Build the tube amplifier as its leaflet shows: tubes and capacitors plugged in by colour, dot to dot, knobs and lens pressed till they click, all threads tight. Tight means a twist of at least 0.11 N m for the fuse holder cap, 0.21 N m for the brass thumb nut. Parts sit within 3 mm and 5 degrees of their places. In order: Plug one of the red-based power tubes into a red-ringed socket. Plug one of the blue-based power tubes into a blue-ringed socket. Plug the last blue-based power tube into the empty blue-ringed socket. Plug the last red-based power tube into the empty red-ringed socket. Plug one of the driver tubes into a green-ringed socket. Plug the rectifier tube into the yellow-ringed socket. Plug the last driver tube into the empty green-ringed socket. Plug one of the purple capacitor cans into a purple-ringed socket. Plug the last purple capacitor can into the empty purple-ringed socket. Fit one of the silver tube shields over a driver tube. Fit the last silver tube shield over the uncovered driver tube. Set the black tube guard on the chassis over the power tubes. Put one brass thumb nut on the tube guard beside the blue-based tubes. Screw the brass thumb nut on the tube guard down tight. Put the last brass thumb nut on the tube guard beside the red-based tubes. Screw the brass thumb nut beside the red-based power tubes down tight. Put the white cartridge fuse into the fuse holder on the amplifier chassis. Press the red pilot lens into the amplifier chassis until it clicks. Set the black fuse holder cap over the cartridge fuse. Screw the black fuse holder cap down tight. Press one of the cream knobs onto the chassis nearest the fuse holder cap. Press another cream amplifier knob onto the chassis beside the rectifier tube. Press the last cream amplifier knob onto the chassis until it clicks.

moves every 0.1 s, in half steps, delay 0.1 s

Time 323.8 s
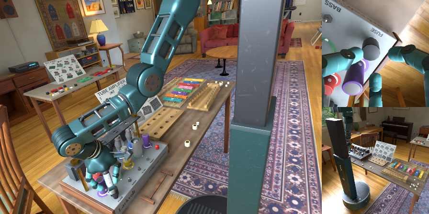C527 R439626362501600493454494411041t500471652i525515652m475514652e482546386

R439434485460438504500
R438424498465432507500
R441420513472428511500
R445418534481426517500
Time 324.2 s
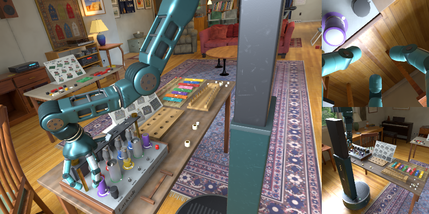C527 R427612358509594467496468406044t500470652i526515652m474515652e479546391

R447420554488428521500
R452426576498434522500
R458434589507442523500
R467446599514454520500
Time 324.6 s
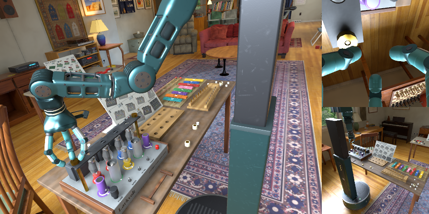C527 R415595369514593465548463421044t500470652i526515652m474515652e476547398

R473458607518468517500
R482470615520484514500
R493480617520498510500
R504494619519512507500
